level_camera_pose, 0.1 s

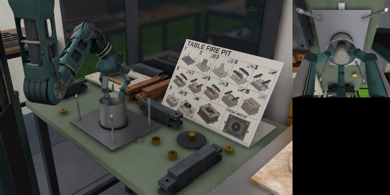R -131 471 1001, 0 100 0, -97 0 -22, 39, tips 0 -28 152, 24 14 152, -24 14 152. Base. Camera 603, -1 44 90, 100 2 0
R467618500500600500403500478039t500500500i500500500m500500500 B500500500

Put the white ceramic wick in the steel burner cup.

R467622500500600501403500478025t500510496i487492494m513492494
